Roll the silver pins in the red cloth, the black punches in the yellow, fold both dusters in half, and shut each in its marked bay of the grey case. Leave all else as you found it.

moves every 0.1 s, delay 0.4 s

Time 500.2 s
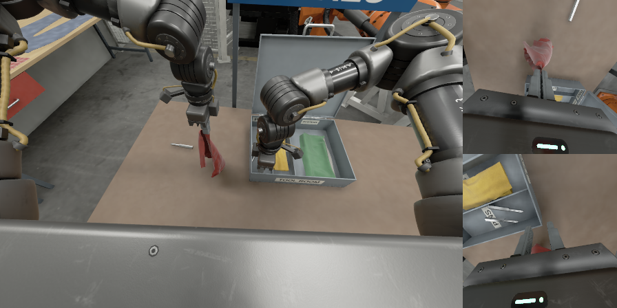C558 R529632315500600500484500401030e583538326 L481604332500600500516500599002e424510324 E502558

R492504494 L482521502e488511502
R492504495 L481520502e487512502
R492504495 L480520502e486514502
R491504496 L481520502
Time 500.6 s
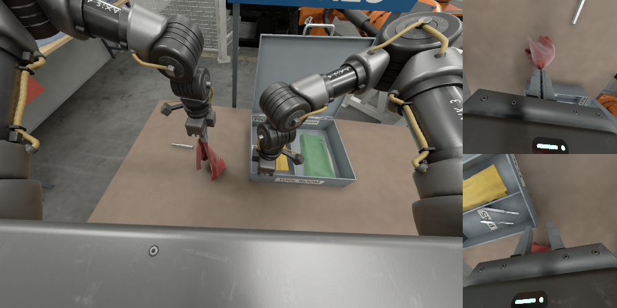C558 R528633311500600500484500401030e580540327 L476614332500600500516500599002e421517326 E502558

R490505496 L481520503
R489506497 L481519503
R488507498 L480519503
R486508498 L480518502
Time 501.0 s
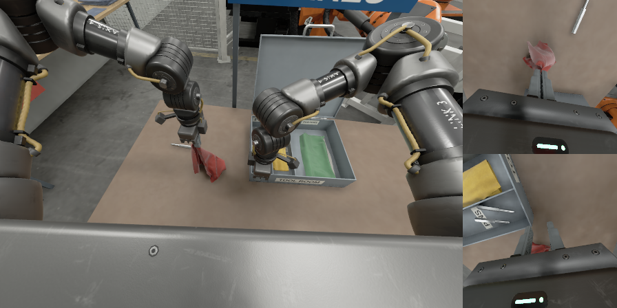C558 R524635309500600500484500401030e576542328 L468623333500600500516500599002e415523327 E502558

R486509499 L480517502
R485510500 L480516503
R485510501e483505500 L479514503
R485510500e484507500 L478513503
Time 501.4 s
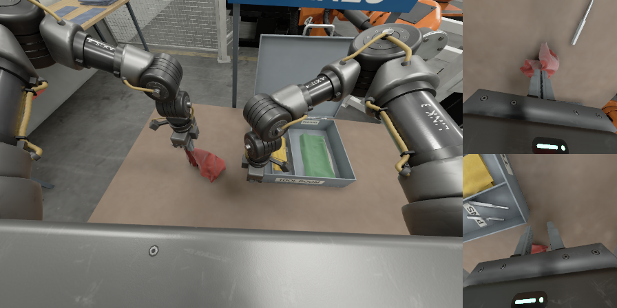C558 R519638308500600500484500401030e570545328 L460631334500600500516500599002e408529327 E502558

R485510500e485508500 L478512503
R485510500 L478512503
R485510501500500500500 L478511504e482514494
R485511500 L479512503e481516493
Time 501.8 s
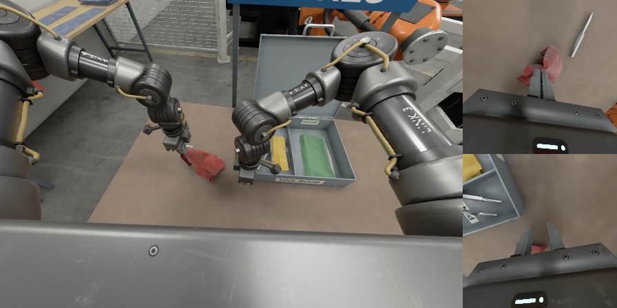C558 R513642308500600500484500401030e563547328 L451637336500600500516500599002e401533325 E502558

R485510500 L479512504
R486509500 L479512503
R491505500 L486507502
R497502500
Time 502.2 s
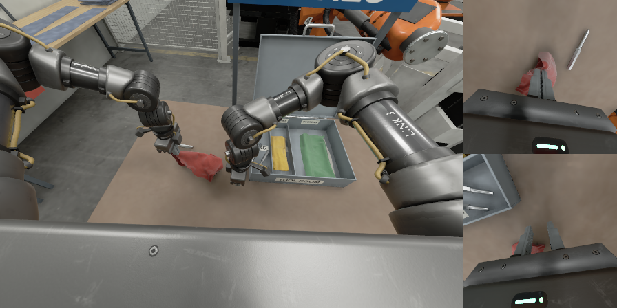C558 R506647308500600500484500401030e557552328 L442642337500600500516500599002e393539322 E502558

hold
hold
hold
hold
